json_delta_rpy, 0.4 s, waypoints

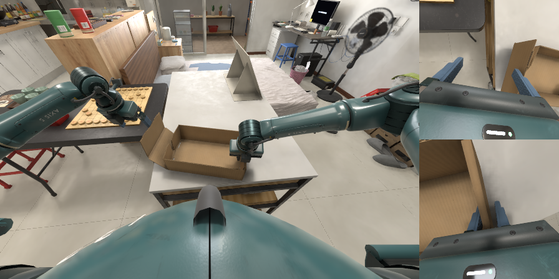R 437 -138 27, 26 -12 -96, -14 -99 8, 25. L 511 284 142, 30 -8 -95, -16 -99 3, 110. Base. Head 0 48. Camera 107 0 506, 67 0 -74, 0 -100 0

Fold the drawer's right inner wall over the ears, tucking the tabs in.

{"right": {"position": {"x": 2.5, "y": -2.0, "z": -8.3}, "rotation": {"roll": -0.7, "pitch": -1.4, "yaw": -0.3}}, "left": {"position": {"x": -9.9, "y": -73.3, "z": 11.7}, "rotation": {"roll": 0.0, "pitch": 0.2, "yaw": -0.1}}, "base": {"forward": 0.1, "left": 0.0, "turn_left": 0.0}}
